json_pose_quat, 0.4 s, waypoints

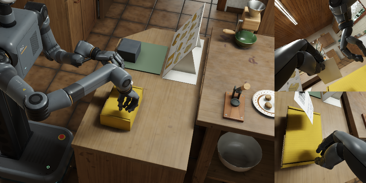R 613 -113 933, -23 -26 -94, 58 74 -34, 12, tips 17 33 123, 25 61 125, 6 61 125, -14 62 121. L 551 46 1000, 73 -26 -63, -63 9 -77, 0, tips 17 -39 123, 24 -52 125, 6 -52 125, -13 -50 120. Base. Camera 861 -1195 2179, -12 69 -72, 98 21 4
{"right": {"position": [0.613, -0.113, 0.933], "rotation": [0.067, -0.324, -0.930, 0.162], "gripper": 0.012, "thumb": [0.017, 0.033, 0.123], "index": [0.025, 0.061, 0.125], "middle": [0.006, 0.061, 0.125], "ring": [-0.014, 0.062, 0.121]}, "left": {"position": [0.551, 0.046, 1.000], "rotation": [0.223, -0.567, 0.702, -0.368], "gripper": 0.000, "thumb": [0.017, -0.039, 0.123], "index": [0.024, -0.052, 0.125], "middle": [0.006, -0.052, 0.125], "ring": [-0.013, -0.050, 0.120]}, "base": [0.000, 0.000, 0.000]}

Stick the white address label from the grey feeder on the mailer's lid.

{"right": {"rotation": [0.067, -0.325, -0.929, 0.162], "middle": [0.006, 0.062, 0.125], "ring": [-0.014, 0.061, 0.121]}, "left": {"position": [0.566, -0.007, 0.992], "rotation": [0.223, -0.565, 0.703, -0.370], "thumb": [0.019, -0.047, 0.121], "index": [0.023, -0.047, 0.123], "middle": [0.006, -0.048, 0.123], "ring": [-0.013, -0.050, 0.121]}}
